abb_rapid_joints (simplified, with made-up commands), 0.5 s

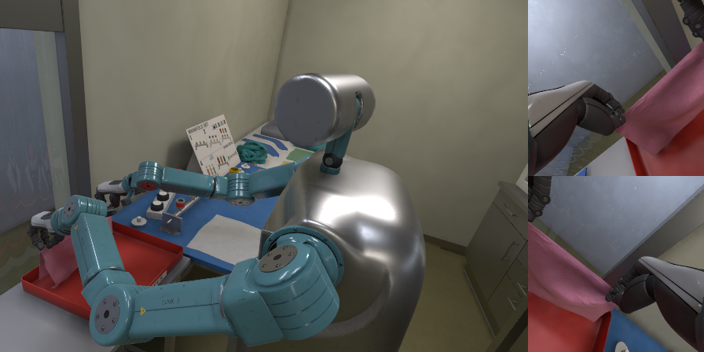R joints 56 12 -46 68 10 -61 42, 679 -125 134, 24 0 -97, 97 -2 24, 0, tips 11 48 119, 20 39 121, 5 62 124. L joints 56 5 -43 64 5 -61 40, 679 76 138, 24 -1 -97, -97 2 -24, 0, tips 19 -45 121, 24 -60 125, 4 -54 124. Torso joints 382. Base. Camera 47 558 724, 19 -89 -41, -94 -28 17
T_ROB_R: MoveAbsJ [56.3,12.1,-45.7,68.2,9.9,-61.4,42.0], v10, fine, tool0;
T_ROB_R: g_MoveTo 0.0;
T_ROB_R: Set_thumb [10.7,48.2,118.8];
T_ROB_R: Set_index [20.0,38.6,121.0];
T_ROB_R: Set_middle [4.6,62.0,123.6];
T_ROB_L: MoveAbsJ [56.2,4.6,-42.9,64.4,5.3,-61.3,40.0], v10, fine, tool0;
T_ROB_L: g_MoveTo 0.0;
T_ROB_L: Set_thumb [18.9,-45.5,121.3];
T_ROB_L: Set_index [24.0,-59.9,125.5];
T_ROB_L: Set_middle [4.4,-53.9,124.4];
Set_torso [381.9];
Set_base [0.0,0.0,0.0];

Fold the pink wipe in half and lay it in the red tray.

T_ROB_R: MoveAbsJ [54.3,12.2,-47.6,66.2,7.9,-56.9,44.8], v60, fine, tool0;
T_ROB_R: Set_thumb [18.0,62.9,111.6];
T_ROB_R: Set_index [17.9,26.9,114.1];
T_ROB_R: Set_middle [4.8,56.7,121.4];
T_ROB_L: MoveAbsJ [54.9,3.8,-43.4,60.8,3.7,-57.2,40.9], v60, fine, tool0;
T_ROB_L: Set_thumb [19.2,-66.8,110.3];
T_ROB_L: Set_index [19.7,-39.9,117.0];
T_ROB_L: Set_middle [5.0,-46.4,120.2];
Set_base [-0.1,-0.2,0.0];
